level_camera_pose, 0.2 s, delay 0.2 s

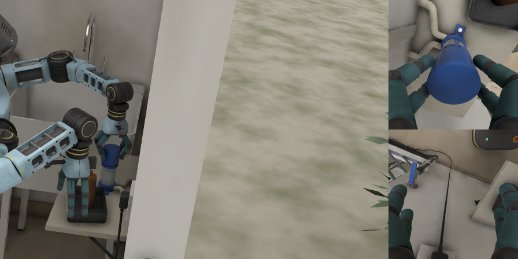R -178 867 1389, 0 100 0, -40 0 92, 112, tips 19 -66 131, 19 66 131, -19 66 131, -19 -66 131. L -118 929 1805, 0 100 1, -93 0 -37, 47, tips 19 32 130, 19 -31 131, -19 -30 131, -19 31 131. Base. Camera 1913, 7 40 91, 98 -17 0
R456717597500600500460500592112t500500500i500500500m500500500r500500500 L471732701500600501407500463047t500500500i500500500m500500500r500500500 B500500500

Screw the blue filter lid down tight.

L471732701500600500440500420049t500501500i500499500m500499500r500501500
